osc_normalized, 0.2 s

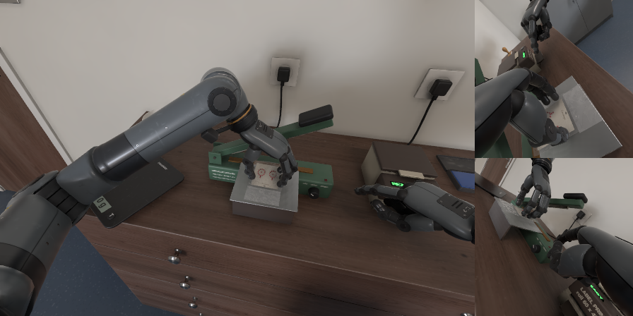R 449 -205 937, 31 30 -90, 67 61 43, 0, tips 35 77 94, 29 110 121, 6 40 65, -13 37 59. L 501 32 942, 0 0 -100, 0 100 0, 51, tips 16 -14 124, 26 -79 125, 6 -83 124, -15 -76 121. Camera 133 18 1324, 73 16 -67, 22 -98 0

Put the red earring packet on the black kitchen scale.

[0.000, 0.000, 0.000, 0.000, 0.000, 0.000, 1.00, 0.000, 0.000, 0.000, 0.000, 0.000, 0.000, 0.000, 0.000, 0.000, 0.000, 0.000, 0.000, -0.099, 0.096, 0.086, 0.000, 0.000, 0.000, 0.25, 0.003, -0.017, -0.001, 0.000, 0.010, 0.001, 0.000, 0.013, -0.002, 0.000, 0.000, 0.000]
